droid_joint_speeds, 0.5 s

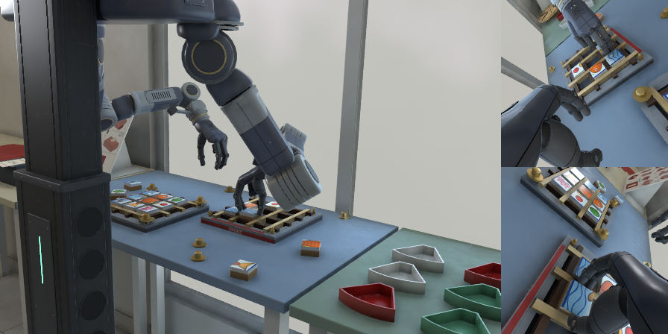R joints 51 35 -82 89 66 -74 -62, 412 -77 51, 2 -1 -100, 1 100 -1, 44, tips 15 17 125, 24 76 126, 7 76 126, -10 43 56, -22 41 51. L joints 39 55 -63 66 83 -85 -74, 523 167 124, 0 0 -100, 0 100 0, 49, tips 16 -14 124, 24 -79 125, 7 -79 126, -10 -40 66, -22 -39 60. Torso joints 651. Base. Camera -691 -883 491, 78 58 -23, 60 -80 2

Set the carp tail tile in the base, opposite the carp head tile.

[0.13, 0.09, -0.04, 0.16, 0.20, -0.31, -0.24, 0.49, 0.000, -0.004, 0.000, 0.000, 0.003, 0.000, 0.000, 0.003, 0.000, 0.000, -0.001, 0.009, -0.001, -0.002, 0.007, 0.00, 0.00, 0.00, 0.00, 0.00, 0.00, 0.00, 0.49, 0.000, 0.000, 0.000, 0.000, 0.000, 0.000, 0.000, 0.000, 0.000, 0.000, 0.000, 0.000, 0.000, 0.000, 0.000, 0.000, 0.000, 0.000, 0.000]
